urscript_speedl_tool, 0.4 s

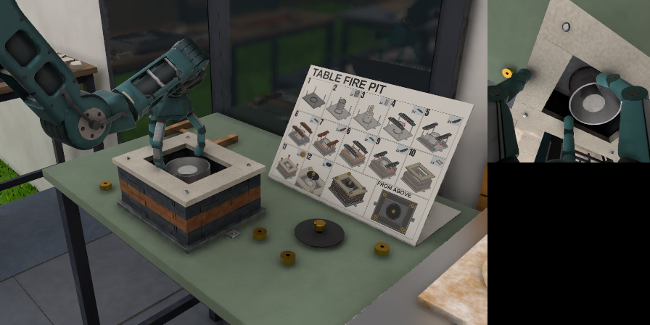R -171 475 1043, -4 100 6, 67 7 -74, 111, tips 0 -74 153, 51 29 154, -51 29 154. Base. Camera 603, -1 44 90, 100 2 0

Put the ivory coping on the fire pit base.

speedl(in_tool([0.000, 0.001, 0.015, 0.00, 0.00, 0.00]), a=5)
rq_move(0)
set_thumb([0.000, 0.000, 0.000])
set_index([0.000, 0.000, 0.000])
set_middle([0.000, 0.000, 0.000])
set_base([0.000, 0.000, 0.000])
